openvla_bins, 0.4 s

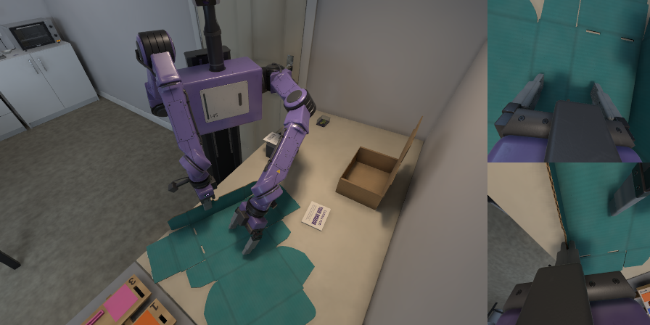R -131 153 820, 6 74 67, 47 57 -67, 3. L -13 251 765, -39 81 43, -47 -58 67, 94. Base. Camera 725, -6 -73 -68

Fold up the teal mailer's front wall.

129 128 126 128 128 128 81 129 136 135 128 128 128 255 128 128 128
